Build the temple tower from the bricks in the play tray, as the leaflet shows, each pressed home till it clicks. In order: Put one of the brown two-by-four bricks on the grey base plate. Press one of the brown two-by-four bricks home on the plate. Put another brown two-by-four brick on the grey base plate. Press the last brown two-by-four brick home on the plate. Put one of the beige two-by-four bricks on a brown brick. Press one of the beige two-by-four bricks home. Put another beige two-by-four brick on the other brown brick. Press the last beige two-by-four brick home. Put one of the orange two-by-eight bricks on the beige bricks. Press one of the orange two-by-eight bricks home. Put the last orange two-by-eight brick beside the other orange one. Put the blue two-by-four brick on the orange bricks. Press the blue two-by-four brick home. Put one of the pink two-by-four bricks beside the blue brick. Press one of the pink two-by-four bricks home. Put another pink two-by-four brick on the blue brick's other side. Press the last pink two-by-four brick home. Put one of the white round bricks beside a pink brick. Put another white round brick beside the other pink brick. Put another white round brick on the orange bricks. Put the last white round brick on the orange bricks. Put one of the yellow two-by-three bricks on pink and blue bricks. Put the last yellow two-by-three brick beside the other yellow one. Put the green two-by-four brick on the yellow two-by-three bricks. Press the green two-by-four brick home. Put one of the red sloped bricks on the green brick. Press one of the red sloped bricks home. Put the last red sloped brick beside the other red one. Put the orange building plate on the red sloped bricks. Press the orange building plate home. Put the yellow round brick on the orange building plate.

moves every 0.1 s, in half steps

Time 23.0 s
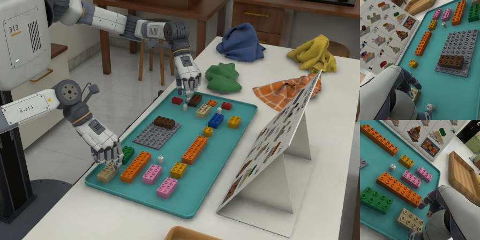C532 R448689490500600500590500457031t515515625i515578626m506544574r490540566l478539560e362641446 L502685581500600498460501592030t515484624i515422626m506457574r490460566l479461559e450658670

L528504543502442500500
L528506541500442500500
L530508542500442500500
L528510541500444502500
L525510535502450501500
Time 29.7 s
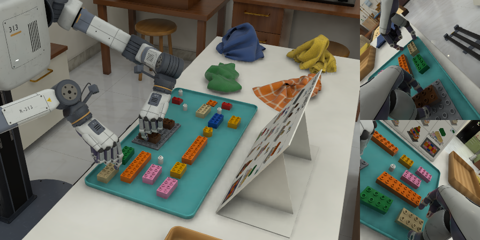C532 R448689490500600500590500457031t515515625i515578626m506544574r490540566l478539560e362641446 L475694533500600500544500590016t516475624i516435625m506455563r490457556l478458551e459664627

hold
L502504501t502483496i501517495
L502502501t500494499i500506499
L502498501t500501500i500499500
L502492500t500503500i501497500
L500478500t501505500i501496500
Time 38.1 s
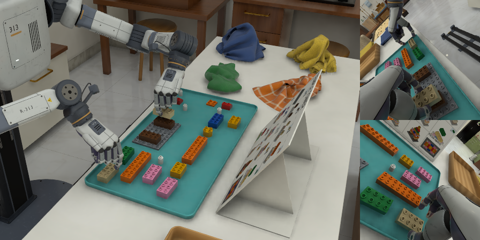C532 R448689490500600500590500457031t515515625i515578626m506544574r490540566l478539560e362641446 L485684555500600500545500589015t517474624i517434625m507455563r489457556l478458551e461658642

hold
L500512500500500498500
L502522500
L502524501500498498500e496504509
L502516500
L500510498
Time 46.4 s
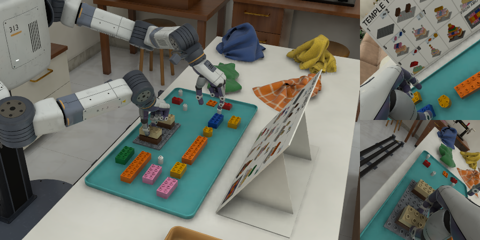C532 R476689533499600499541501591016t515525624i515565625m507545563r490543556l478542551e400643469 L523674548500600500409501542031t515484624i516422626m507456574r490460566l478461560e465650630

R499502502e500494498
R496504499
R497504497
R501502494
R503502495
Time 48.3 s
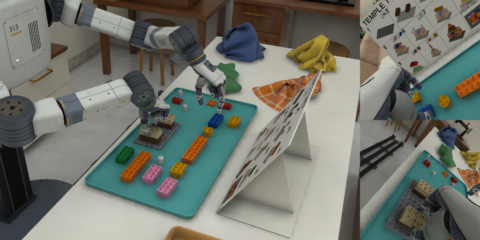C532 R476689533499600499541501591019t515522624i515568626m507545563r490543556l478542551e400643468 L523674548500600500409500542031t515484624i516422626m507456574r490460566l478461560e465650630

R497464497i500512499m500499506r500496504l501497503
R487472472t500495500i500507500r500499505l500499504
R478492450m500500506r500499503l501499503
R482510457t500501500m500500506r500501505l501499505
R494520481
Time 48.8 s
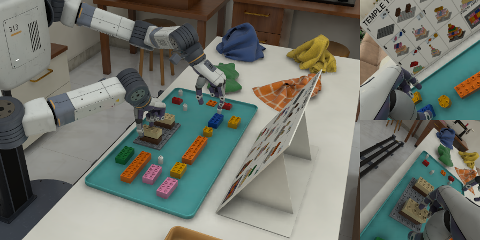C532 R473684526499600499541501591032t515515624i515578626m507544571r490541561l479539556e395641464 L522674548500600500409501542031t515484624i516422626m507456574r490460566l478461560e465650630

R499528496l500500504e493510497
R499534496r500500502e496510499
R496546491i500501500e491516498
R495552489r500499501e494516499
Rr500499501
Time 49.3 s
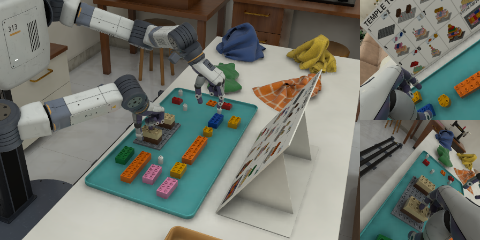C532 R472687526502600502541497591031t515515624i514578624m507544574r490541565l478539560e394643463 L522673549501600500409501542031t515484624i516422626m507456574r490460566l478461560e465650630

R498548490i501500501
R498546492
hold
Ri501499502
hold
hold
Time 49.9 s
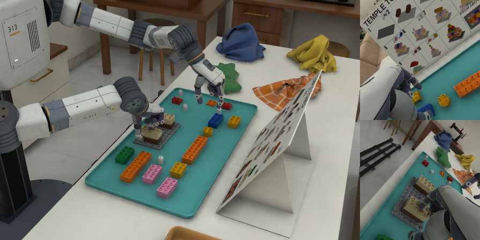C532 R472687525503600504541495591031t515515624i515579625m507544574r490540566l478539560e393644463 L522673549501600500409501542031t515484624i516422626m507456574r490460566l478461560e465651630

R499522496i501499502
R500500500 L506504499500500502500
R502486501i501498501 L506504499
R500478502
R497472497
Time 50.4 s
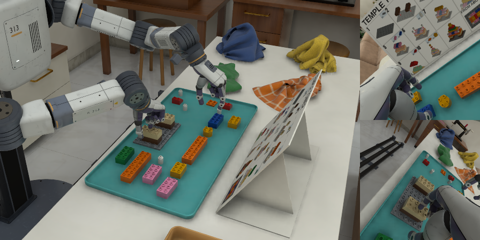C532 R472685525499600500541500591031t515515624i516578626m507544574r490540566l478539560e394641463 L523674549500600500409500542031t515484624i516422626m507456574r490460566l478461560e465651630

R495472487i500500499 L498496499
R494476466 L496494491
R492480448500500500500i499501499 L494492481
R486484429 L485498462
R481488418e460488468 L477506446
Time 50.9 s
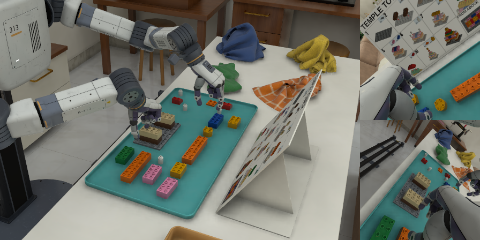C532 R470678513500600500541501591031t515515624i515578625m507544574r490540566l478539560e390639459 L520673543500600500409500542031t515484624i516422626m507456574r490460566l478461560e465650627

R480494412 L470520431
R481500412 L468532423
R484506424 L467544421
R488510439 L471546427e487508445
R491512461 L476546440
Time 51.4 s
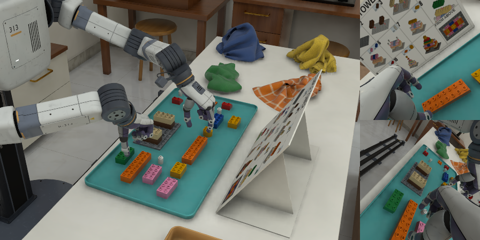C532 R465679494500600500541500591031t515515624i515578625m507544574r490540566l478539560e381638453 L512682524500600500409500542031t515484624i516422626m507456574r490460566l478461560e462652613

R495512477 L482542459
R498508490 L488536476
L495528489
L499514494
hold
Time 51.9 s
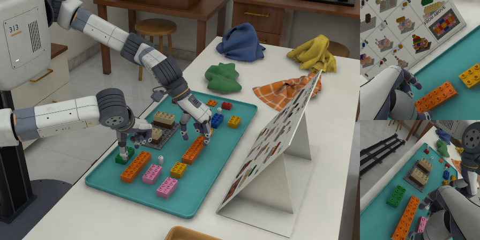C532 R465680492499600500541501591031t515515624i515578625m507544574r490540566l478539560e379639452 L510689520500600500409500542031t515484624i516422626m507456574r490460566l478461560e460655608

hold
hold
L500520500t500495500i500505500
L500540500
L500540500i500506500
L500524500500502500500t499496500i499506500
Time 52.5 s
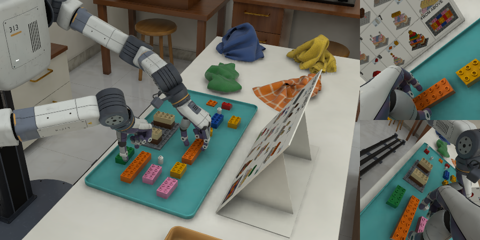C532 R465680492499600499541501591031t515515624i515578625m507544574r490540566l478539560e379638452 L510695520500600500409500542024t516480624i516427626m507456574r490460566l478461560e459657608

L500510500i499506500
Lt500496500i500506500
Lt500496500i500507500
Lt500499500i500502499
Lt500492498i501510497r500500499l501500499
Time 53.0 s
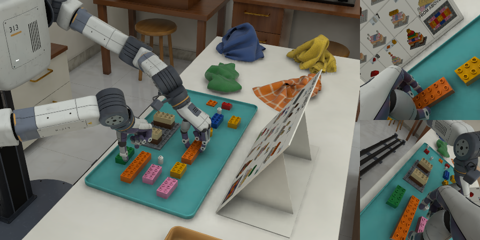C532 R465680492499600499541501591031t515515624i515578625m507544574r490540566l478539560e379638452 L510696520500600500409500543018t515477625i515433626m507456574r490460566l478461560e459658608

L500500500t502483496i503517494m500500497r500500497l501500497
L500488500t502476493i504523492
L497474503m500500497r500500497l501500497
L486458511m500500497r500500497l501500498
L471452523m500500497l501500498
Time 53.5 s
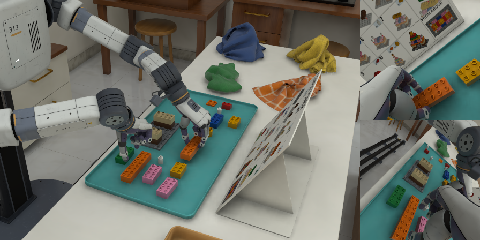C532 R465680492499600500541501591031t515515624i515578625m507544574r490540566l478539560e379639452 L509691520500600500409500542015t515476624i515435625m507456570r490460562l479461556e459657609

L453450536m500500497r500500497l500500498
L438456549e510502553
L429464556m500500497r500499497l500500498e508506560
L423472559500498502500e503510557
L423478559m500500497r500499498l500499498
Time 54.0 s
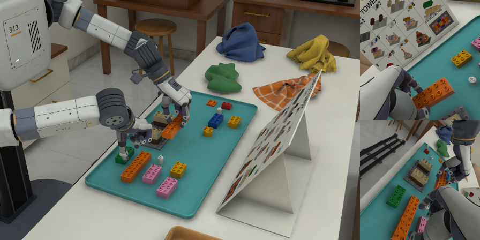C532 R465680492499600500541501591031t515515624i515578625m507544574r490540566l478539560e379639452 L494681532500600499409501542015t515476624i515435625m507456566r490460558l479461553e461658622

L423482559
L432490551
L444498542m500499498r500499499l500499499
L462504529
L475508518
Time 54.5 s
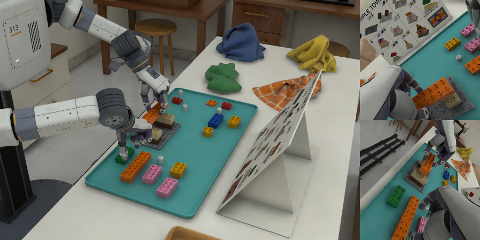C532 R465680492499600500541501591031t515515624i515578625m507544574r490540566l478539560e379639452 L478678545500600499409501542016t515476624i515435625m507455563r490458556l478459551e460662633

L490506509t503478493r499498499
hold
hold
hold
Rt500499500i500503500m499500501
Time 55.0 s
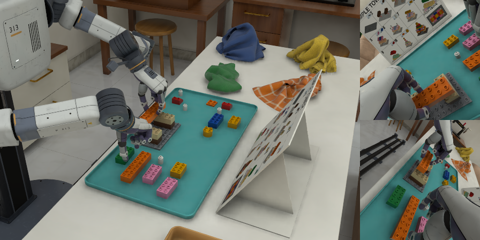C532 R465680492499600499541501591031t515515624i515578625m507544574r490540566l478539560e379639452 L477679546500600500409500542016t515475624i515435625m507455562r490457556l478459551e460662633

Rt500487501i501516498m499504513r500499505l501499501
Rt500468496i503533492m498524533r498509529l501500515
Rt498458488i505541486m498564538r495544547l497521540
Rt499464484i505534484m499578520r496579535l490561539
Rt500478485i504520488m500557501r499579508l490583508
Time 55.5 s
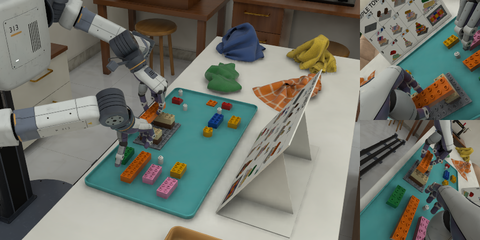C532 R465680492499600499541501591096t513470613i520625610m504613615r485598616l472578606e379639452 L477679546500600500409500542016t515475624i515435625m507455562r490457556l478459551e460662633

Rt502491492i502508494m500525493r502543494l492561487
Rt501496495m500510495r502516493l499528480
Rt501499498r501507496l501508491
Rt501500500i500499501m500503499r500505497l501504495 L500508500502500500500
Rt500501501l500503496 L502520500502498500500
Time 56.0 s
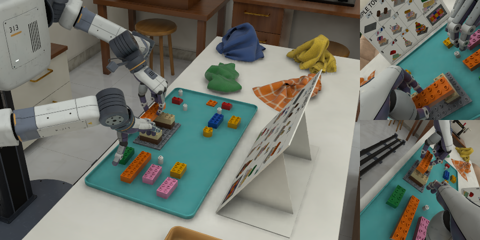C532 R465680492499600499541501591096t515464607i521629607m504630608r487629605l470624585e379639452 L477680546500600500409500542016t515475624i515435625m507455562r490457556l478459551e460663633

Rl500501499 L502524500502498501500
L502518500
L502512500
L504508499500496500500
L502504501500498500500
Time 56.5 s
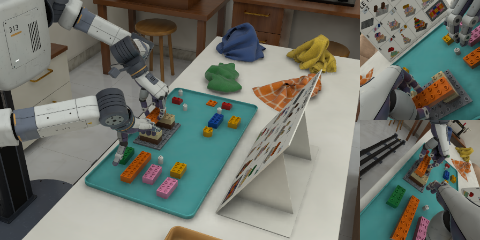C532 R465680492499600499541501591096t515465607i521628608m504629609r487630605l469624584e379639452 L478684546499600501408499539016t515476624i515435625m507455562r490457556l478459551e459664633

L499502504500504500500
L497502505
L496502501500498500500
L495502497
L499502494500502500500
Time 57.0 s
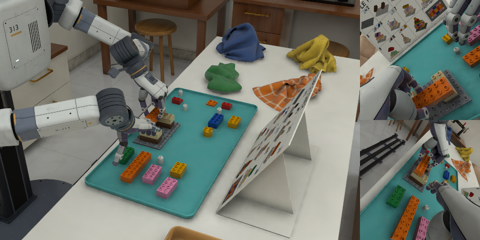C532 R465680492499600499541501591096t515465607i521628608m504629609r487630605l469624584e379639452 L477684546499600501408499540016t515475624i515435625m507455562r490457556l478459551e458665634

hold
L506502499
L504504501502498500500
L500506502
L499508502
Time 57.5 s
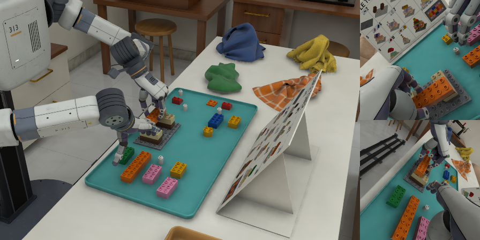C532 R465680492499600499541501591096t515465607i521628608m504629609r487630605l469624584e379639452 L477684546500600502409499541016t516475624i515435625m507455562r490457556l478459551e459664633

L499510502e500498508
hold
hold
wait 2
L499506502t501484496i502517495
L500502502t500494499i501506499
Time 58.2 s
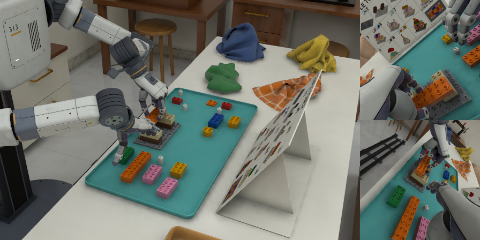C532 R465680492499600499541501591096t515465607i521628608m504629609r487630605l469624584e379638452 L477684546500600501409499541016t515475624i515435625m507455562r490457556l478459551e459664634

L500498502t500501500i500499500
L500492500t500503500i500497500
L500476500t500505500i500495500
L496462501t500510500i500488500m500501505r500502504l500500503
R500500500 L472472511t500506500i500490500m500501506r500501504l500501503
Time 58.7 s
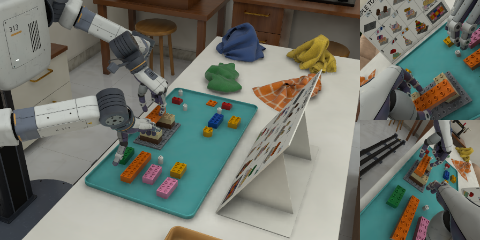C532 R465680492499600499541501591096t515465607i521628608m504629609r487630605l469624584e379638452 L477679546500600502409499541029t515484624i515425626m507456565r490458558l478459553e460662633

L449492520i500494500m499500506r500502507l501502506
L457510518m499500506r500501504
L481520506m500500506r500500503l500500503
L494530501r500500502l500500502
L494534501m500500502r500500502
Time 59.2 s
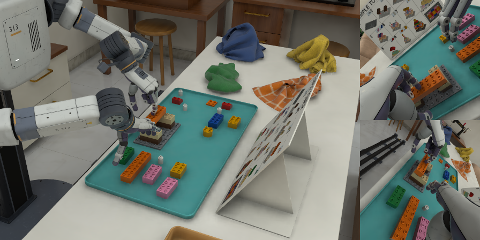C532 R465680492499600499541501591096t515465607i521628608m504629609r487630605l469624584e379638452 L470681549501600501409501541031t515485624i515421625m507456574r490459564l478461558e458664635

L493542504r500500502
L493548504r500500502l501500501
L495546505i502503501
Lr500501501
Li502505501
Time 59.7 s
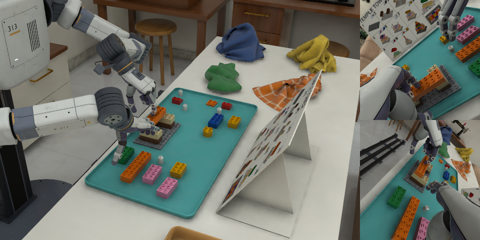C532 R464680493500600499541501591096t515465607i521628608m504629609r487630605l469624584e379638452 L469682549505600498409505540033t515485624i514418625m506456574r490459566l479461559e457666637

Li503506501
Li503507501
hold
Li503508501
R507508503 L500530500
R511516510 L504506499i503509502e508490492
R515532519502498500500 L506488499i502510501e514480489
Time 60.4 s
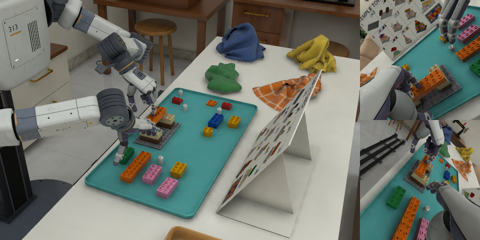C532 R465681494500600499541501591096t515465607i521628608m504629609r487630605l469624584e380639453 L469682549503600500409503540032t515485624i515420626m506456574r490460566l479461559e458665636

R514544525 L503480497
R508546525 L504474501
R504536516 L514476505i499497500
R502524508 L535480510i499494500
R502512501 L557488517498502500500i499494499
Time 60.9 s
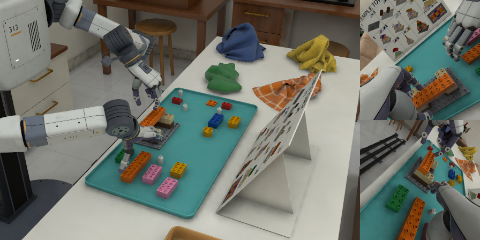C532 R467691498500600500540500592096t515465607i521628608m504629609r487630605l469624584e382644455 L474676550500600502409499541030t515485624i516424626m506456574r490460566l479461559e460661635

L575492523498502500500i499497499
L591496530
L602498532
L606502533500502498500
L608504532
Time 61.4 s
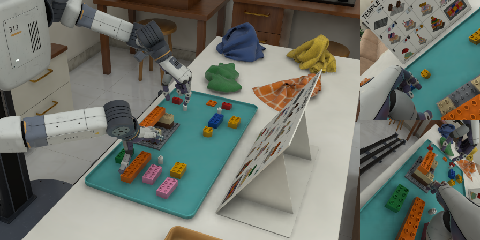C532 R467691498500600500540500592096t515465607i521628608m504629609r487630605l469624584e382644455 L499676558499600501409499542031t515485624i515422625m506456574r490460566l479461559e461657643

L606506533498502499500
L604510533
L604512533
L595514529500502498500
L582514524e507484496
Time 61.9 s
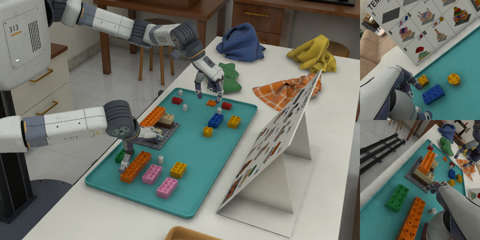C532 R467691498500600500540500592096t515465607i521628608m504629609r487630605l469624584e382644455 L524678565499600500410499544031t515485624i515422625m506456574r490460566l479461559e462654645

L559516517
L538514514
L520512506
L509508502
hold
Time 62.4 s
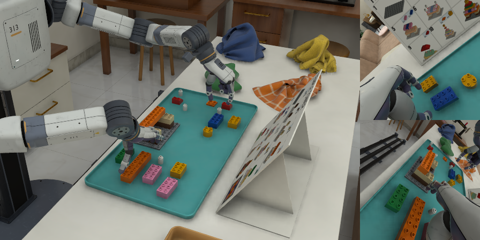C532 R467691498500600500540500592096t515465607i521628608m504629609r487630605l469624584e382644455 L532681568500600500410500544031t515485624i515422625m506456574r490460566l479461559e463653644

hold
hold
R500520498t500503504i500495505m500495505r500495505l502495506e498504500
R500538498t500512510i500489509m500489510r500489509l502490511e499510502
R500538498i500489509m500488509r500488509l502489511
